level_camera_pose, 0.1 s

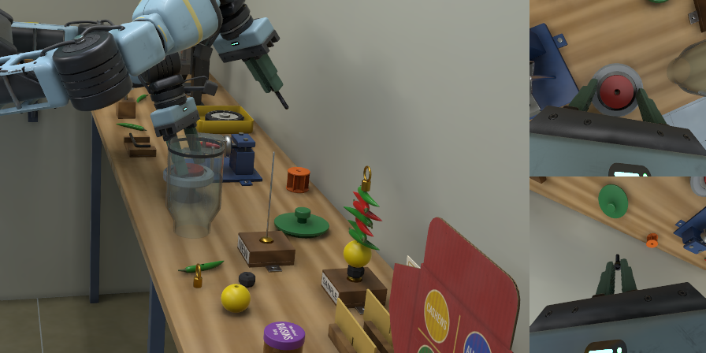R 42 378 1569, 55 82 16, -69 34 64, 12. L -104 570 1648, 35 93 -12, -32 0 -95, 70. Base. Camera 643, 3 33 94, 100 -8 0
R510595642555582516431534564012 L474642662535593488468500405070 B500500500

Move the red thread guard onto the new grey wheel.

R510595642555582516431534564009 L474642662535593488468500405083
